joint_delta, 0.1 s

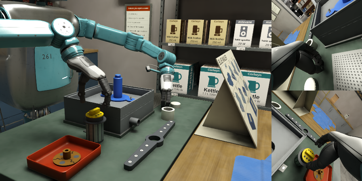R joints 92 53 -86 121 -129 77 -109, 515 -201 131, 0 0 -100, 100 1 0, 68, tips 15 5 124, 23 88 126, 6 88 125. L joints 81 40 -86 72 101 -47 -37, 597 189 21, -1 0 -100, -51 86 0, 23, tips 15 -26 125, 24 -63 126, 6 -64 126. Torso joints 270. Base. Camera 932 -725 348, -45 85 -26, 88 47 3

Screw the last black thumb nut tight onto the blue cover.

Rt500500500i500500500m500500500 L500500500500500500500484t501489497i499506499m500502498 B500500500
